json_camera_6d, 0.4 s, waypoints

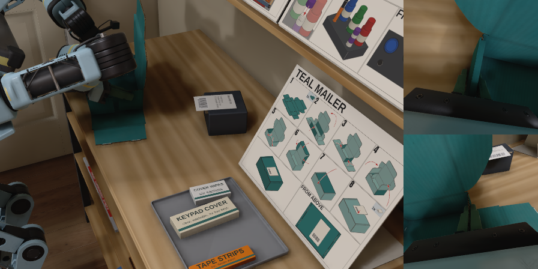R -217 -117 1501, 86 24 46, 25 57 -78, 2. L -285 -218 1703, 47 64 61, 21 59 -78, 19. Base. Camera 1667, 0 -81 -59
{"right": {"position": [-0.217, -0.117, 1.501], "rotation": [0.452, -0.782, -0.430, 0.251, 0.574, -0.780], "gripper": 0.002}, "left": {"position": [-0.285, -0.218, 1.703], "rotation": [0.860, -0.491, -0.142, 0.210, 0.593, -0.778], "gripper": 0.019}, "base": [0.000, 0.000, 0.000]}

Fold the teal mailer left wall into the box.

{"right": {"position": [-0.216, -0.115, 1.503], "rotation": [0.453, -0.783, -0.426, 0.247, 0.570, -0.784], "gripper": 0.000}, "left": {"position": [-0.285, -0.225, 1.700], "rotation": [0.853, -0.487, -0.186, 0.213, 0.651, -0.729], "gripper": 0.024}, "base": [0.000, 0.000, 0.000]}
